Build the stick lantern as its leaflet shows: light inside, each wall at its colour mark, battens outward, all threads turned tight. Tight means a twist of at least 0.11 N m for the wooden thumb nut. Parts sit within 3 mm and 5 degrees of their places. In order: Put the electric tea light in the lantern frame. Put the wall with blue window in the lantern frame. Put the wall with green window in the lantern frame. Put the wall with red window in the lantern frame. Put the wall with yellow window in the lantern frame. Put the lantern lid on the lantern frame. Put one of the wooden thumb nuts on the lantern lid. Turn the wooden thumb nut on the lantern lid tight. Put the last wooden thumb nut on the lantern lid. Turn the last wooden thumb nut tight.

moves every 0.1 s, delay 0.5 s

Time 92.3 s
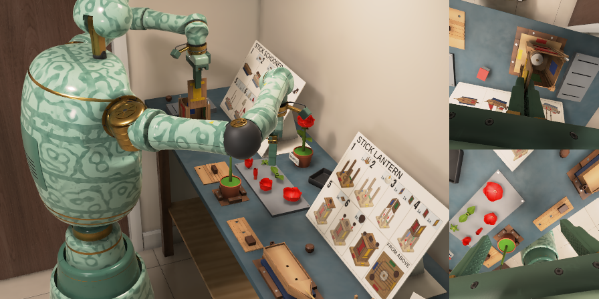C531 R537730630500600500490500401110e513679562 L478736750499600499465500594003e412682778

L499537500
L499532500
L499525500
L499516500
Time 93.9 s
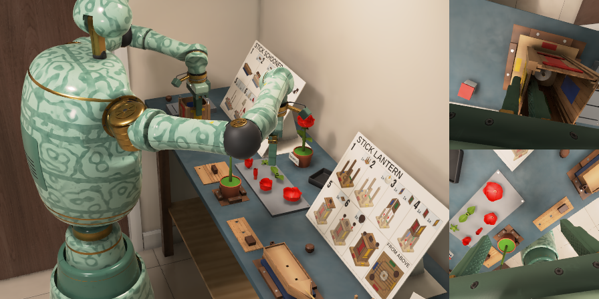C531 R537730630500600500490500401110e513679562 L478762750499600499465501594014e412696778

L504467481500513500500
L508482467501524500512
L510498458501528500500
L511508454500529500500
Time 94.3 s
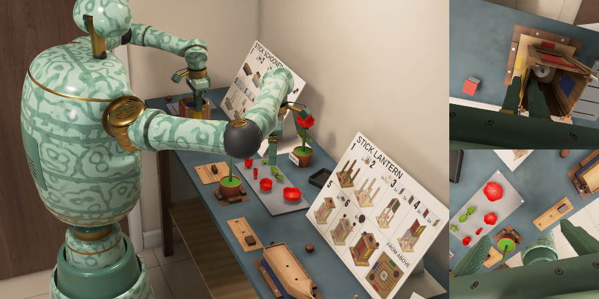C531 R537730630500600500490500401110e513679562 L478754750500600499465501594014e411692778

L510514455500532500500
L509516456500536500500
L510519455500537499500
L511520454500536499500
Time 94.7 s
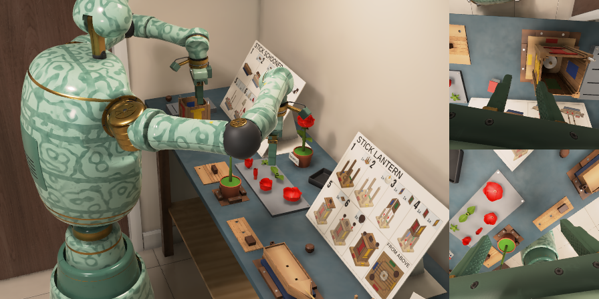C531 R537730630500600500490500401110e513679562 L481746738500600500493500600040e419686775

L511521454500535500500
L510522454500535500500
L510522455500534500500
L510520457500531499500
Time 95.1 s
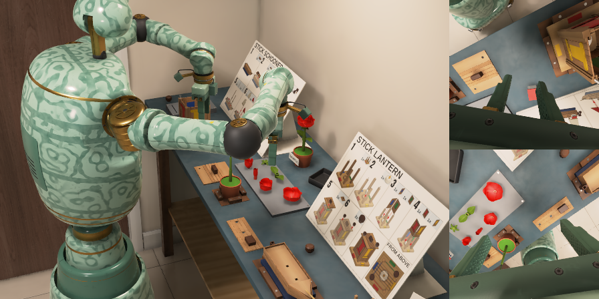C531 R537730630500600500490500401110e513679562 L486753719500600500542500591040e433688767

L508515466499524499500
L505510477499517500500
L502505489500509500500
L501502497500503499500
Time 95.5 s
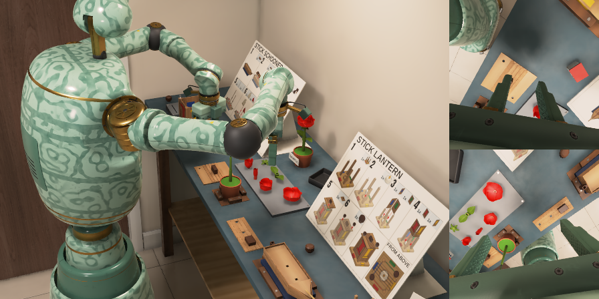C531 R537730630500600500490500401110e513679562 L490762700499600500582501558040e446692754

hold
hold
L499506500
L499515500
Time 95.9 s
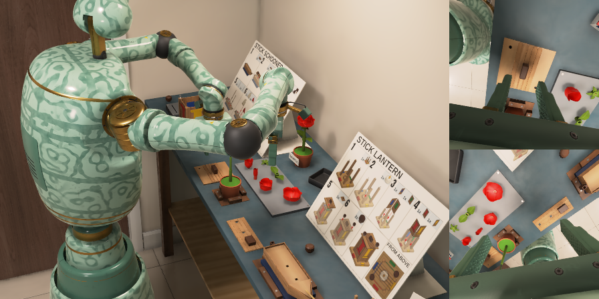C531 R537730630500600500490500401110e513679562 L493767689499600500594501534040e452694746

L500523499
L500527500
L500526500
L500520500
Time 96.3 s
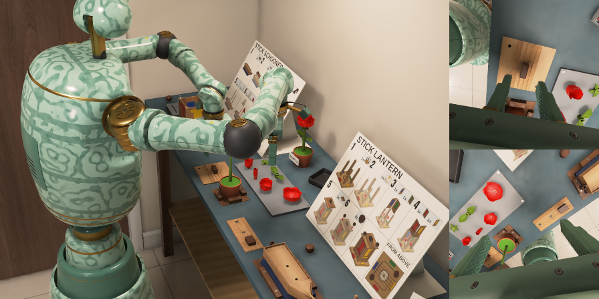C531 R537730630500600500490500401110e513679562 L493768689500600500594500533040e452695746

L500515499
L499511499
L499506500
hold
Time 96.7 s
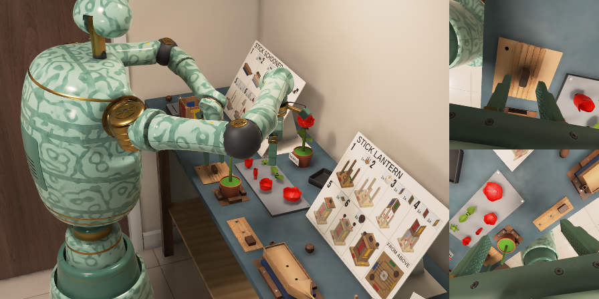C531 R537730630500600500490500401110e513679562 L493779689499600500594501533040e453701744

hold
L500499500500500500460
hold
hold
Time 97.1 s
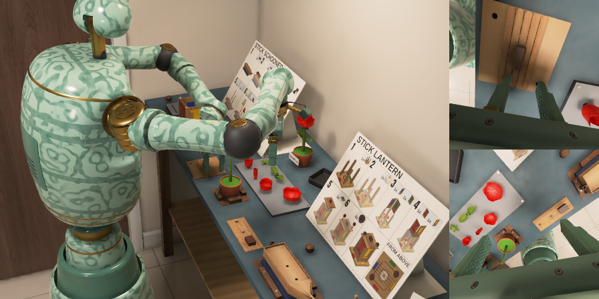C531 R537730630500600500490500401110e513679562 L493784689500600500594500533040e453704744

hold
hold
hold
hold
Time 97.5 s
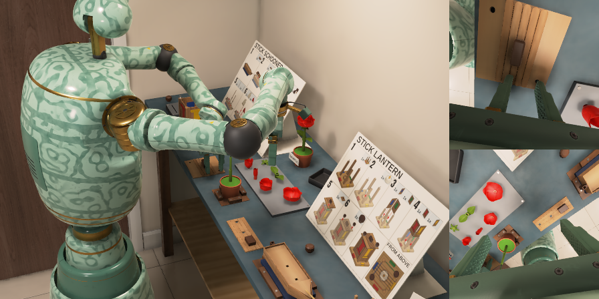C531 R537730630500600500490500401110e513679562 L493784689500600500594500533004e453704744

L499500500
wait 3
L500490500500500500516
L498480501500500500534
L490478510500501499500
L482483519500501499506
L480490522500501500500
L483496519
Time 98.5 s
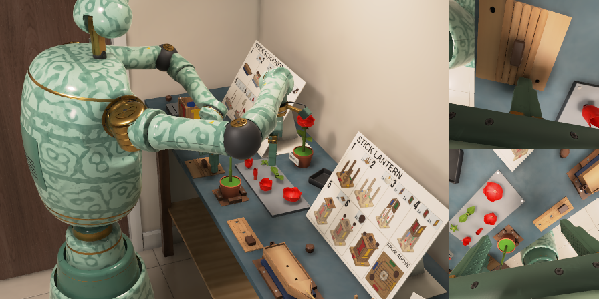C531 R537730630500600500490500401110e513679562 L493784689499600500594501533000e453704744

L490499511
hold
hold
hold
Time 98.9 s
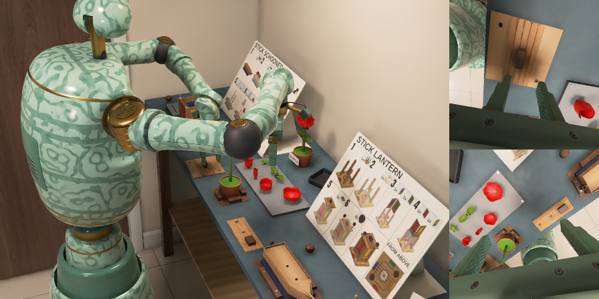C531 R537730630500600500490500401110e513679562 L488775694501600500595499532040e448698752

hold
L499506500
L499512500501500500500
L499515500
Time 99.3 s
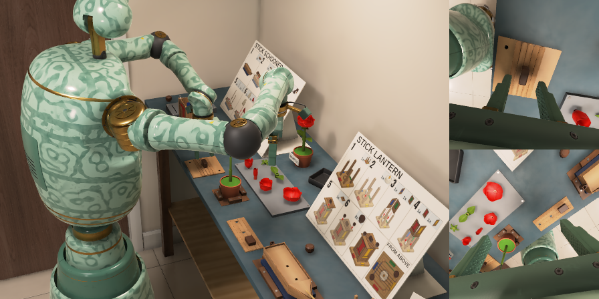C531 R537730630500600500490500401110e513679562 L485775698500600500595500532040e446697755

L500514500
L500513500
L499510500
L499505500
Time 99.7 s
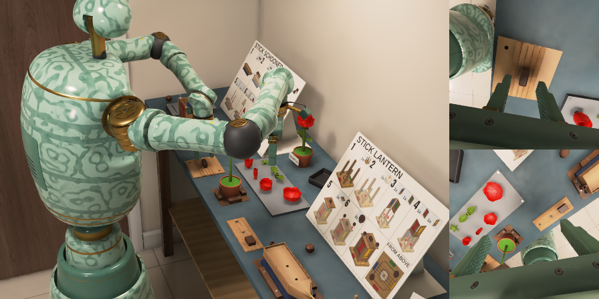C531 R537730630500600500490500401110e513679562 L485778698500600500595500532040e446699754

hold
L500500500
L500500500500500500460
hold
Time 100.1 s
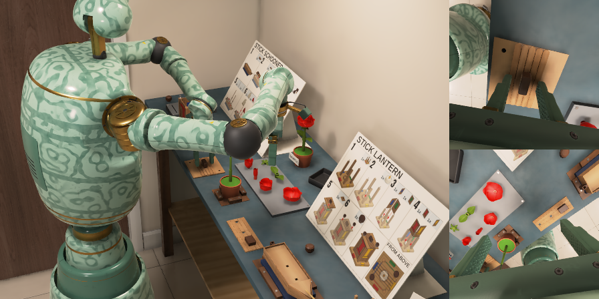C531 R537730630500600500490500401110e513679562 L485784698500600500595500532040e446702753

hold
hold
hold
hold
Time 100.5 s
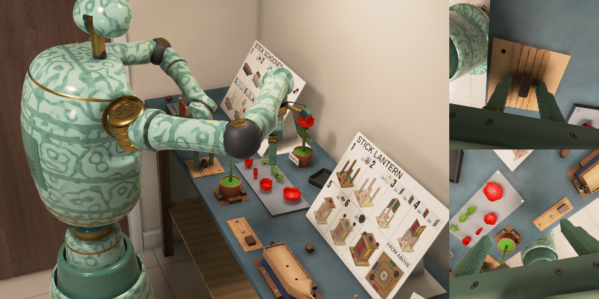C531 R537730630500600500490500401110e513679562 L485784698500600500595500532020e446703753

L499490500
L499479500
L499466501
L498456503
L493454513
L489458523
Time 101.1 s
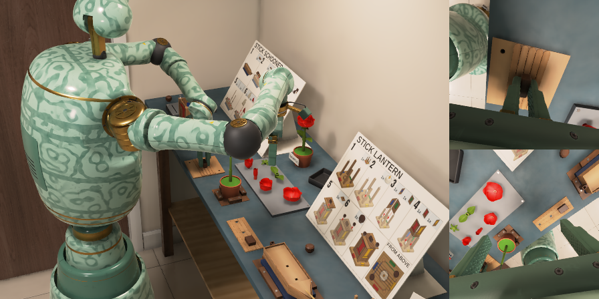C531 R537730630500600500490500401110e513679562 L485782698500600500595500532013e446702753

L485462531
L483464535500499501500
L482467538
L481470539
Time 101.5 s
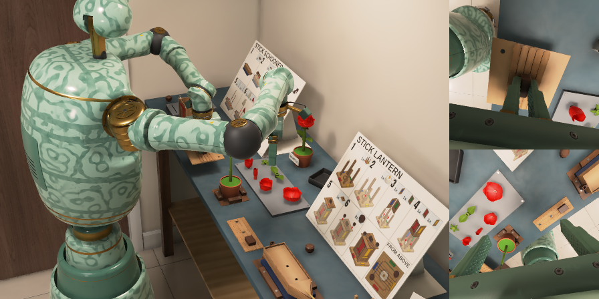C531 R537730630500600500490500401110e513679562 L484766700500600501595499532013e444691757

L480475541500499500500
L479479544
L478484546500499501500
L478488547
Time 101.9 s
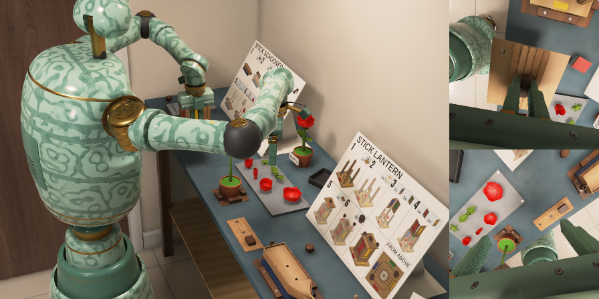C531 R537730630500600500490500401110e513679562 L477751714500600500594500533013e430681768

L478493547
L479497545501499501500
L483499536
L488500525
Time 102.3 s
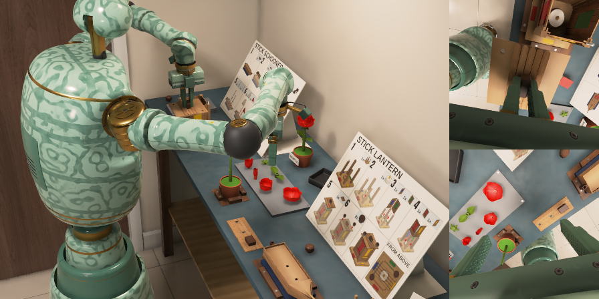C531 R537730630500600500490500401110e513679562 L468742732501600499594500534013e411676777

L494500513500500501500
L498500504500500501500
hold
hold
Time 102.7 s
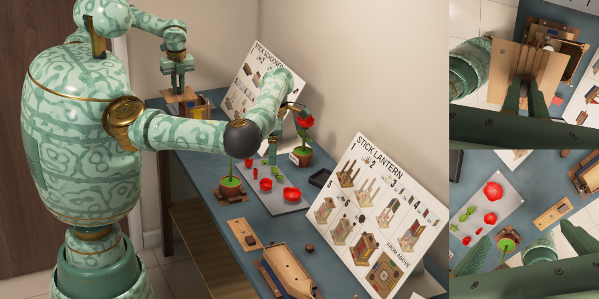C531 R537730630500600500490500401110e513679562 L460740750500600499594500535013e394677781

L507503503
L517507507
L528511511
L535514513
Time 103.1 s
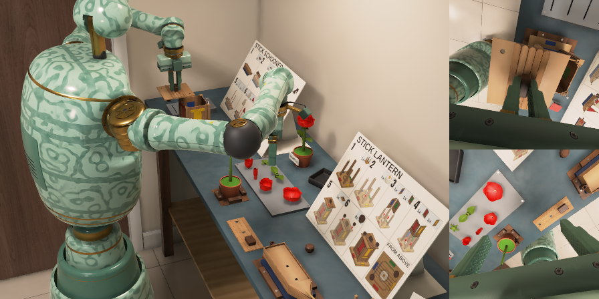C531 R537730630500600500490500401110e513679562 L458740753499600499594501535013e392677781

L529515511
L519513507
L509507503
hold
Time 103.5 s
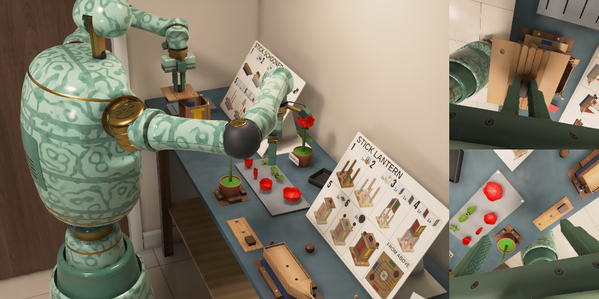C531 R537730630500600500490500401110e513679562 L465743756499600499594502535013e398678780

hold
hold
hold
hold
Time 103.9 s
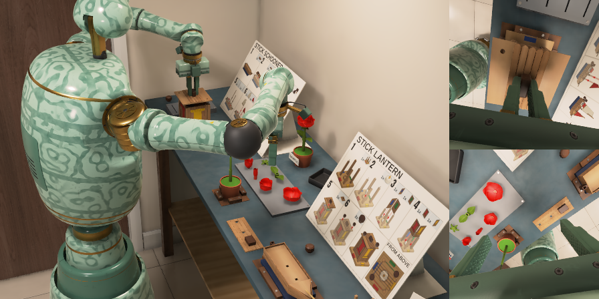C531 R537730630500600500490500401110e513679562 L474748760499600499594501535013e406680779

L499500500
L499503500
L499505500
L500505500
L500504500
L500504499
L499504499
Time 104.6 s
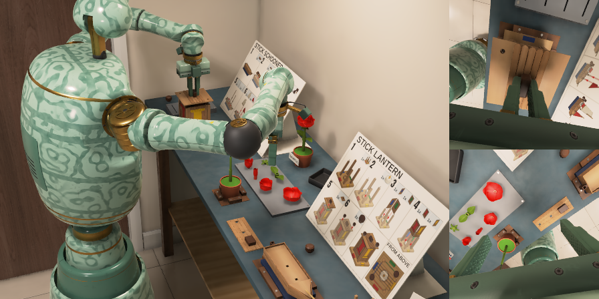C531 R537730630500600500490500401110e513679562 L474749760499600499594501535013e406680779

L499504500
L499503500
L500501500
hold
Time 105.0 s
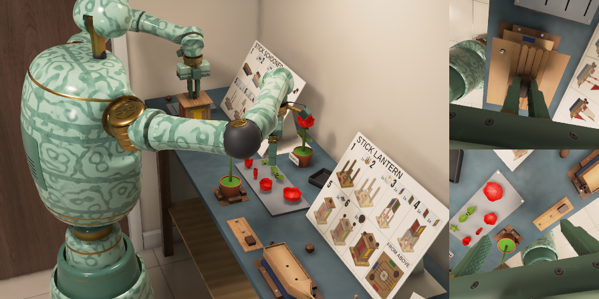C531 R537730630500600500490500401110e513679562 L474751760499600499594501535013e406681779

hold
L500500500500500500517
L499499500
L499491500
L499481501500500500505
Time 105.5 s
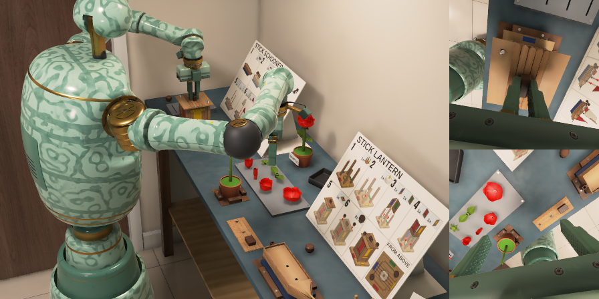C531 R537730630500600500490500401110e513679562 L474752760499600500594501535013e406682779

L495474509500499500500
L490473520500498500508
L485484533500497499500
L481499542500497499500
L479510546500497500500
